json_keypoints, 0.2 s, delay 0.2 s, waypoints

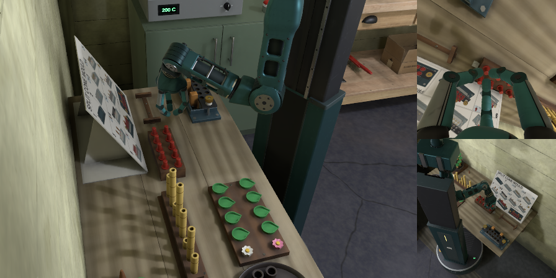R 179 -282 933, -1 0 -100, 46 89 0, 13, tips 0 -16 152, 12 7 151, -13 7 151. Base. Camera 910 544 1741, -57 -51 -64, -70 71 6
{"arm": {"points": [179.7, -282.0, 1053.3, 171.4, -296.7, 933.3, 186.6, -267.5, 933.2], "thumb": [0.0, -16.0, 151.5], "index": [11.8, 6.8, 151.1], "middle": [-12.6, 7.3, 151.2]}, "base": [0.0, 0.0, 0.000]}

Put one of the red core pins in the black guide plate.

{"arm": {"points": [202.2, -281.8, 1040.3, 194.1, -300.0, 920.3, 210.6, -263.7, 920.3], "thumb": [0.0, -18.7, 152.6], "index": [15.5, 9.1, 152.7], "middle": [-16.3, 9.5, 152.8]}, "base": [-0.3, 0.0, 0.000]}
